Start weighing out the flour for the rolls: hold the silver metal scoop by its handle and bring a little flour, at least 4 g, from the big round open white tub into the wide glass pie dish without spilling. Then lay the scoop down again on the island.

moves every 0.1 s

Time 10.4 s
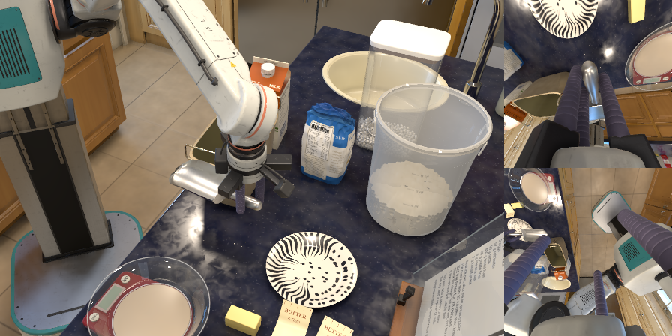C543 R382599441500600500405500469116e291574447 L493687420500599513450512414031e436586483

L534461517498496498500e511496513
L535463516497496497500e512498513
L537465517497496496500e513499512
L538465518497496496500e513500512
L539467518496495495500
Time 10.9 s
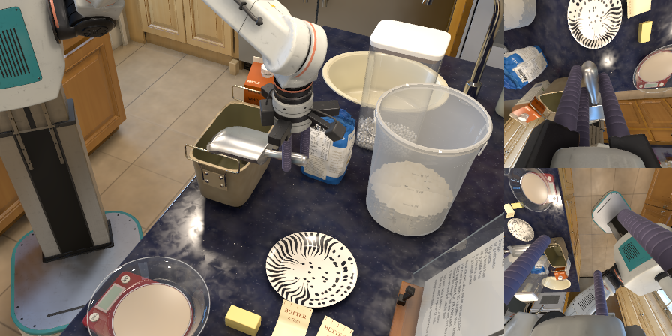C543 R381599441500600500405500469116e291574447 L517666430505600507459509409031e442582492

L540468518496495494500
L540469518496496494500
L541470518496496493500
L542470519495495492500
L543471519495495491500
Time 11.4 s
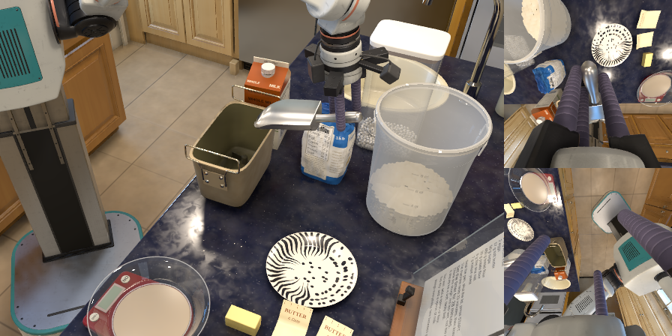C543 R382599441500600500405500469116e291574447 L541650439518598499468505405031e450583500

L544472519495495490500e512508505
L544473520495496490500e513510503
L544473519495496490500
L544475519495495489500
L545476520495495488500
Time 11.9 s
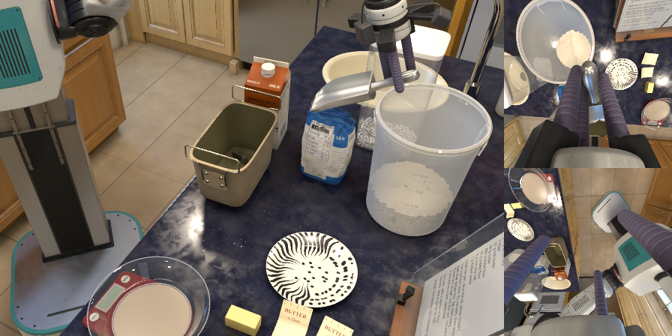C543 R382599441500600500405500469116e291574447 L566636450536593492477501403031e458587504

L547478521495496486500
L548481521495496485500
L547484520495495485500
L546488519496495485500
L542496516496496486500
